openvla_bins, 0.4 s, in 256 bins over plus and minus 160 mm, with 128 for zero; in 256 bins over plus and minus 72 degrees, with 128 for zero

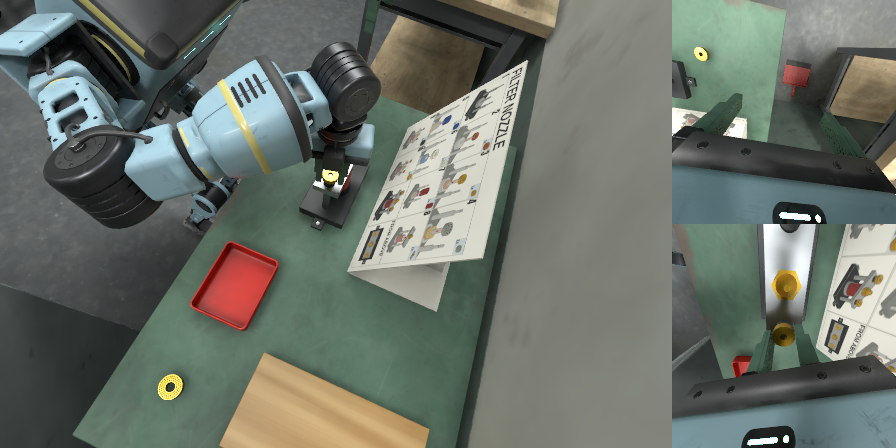R -10 -88 609, -10 43 90, 99 15 5, 29. L 98 -468 742, -10 43 90, 42 -80 43, 110. Base. Camera 650, 10 -43 -90

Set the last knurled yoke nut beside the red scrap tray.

129 128 127 137 91 51 49 128 128 128 128 128 128 255 128 128 128
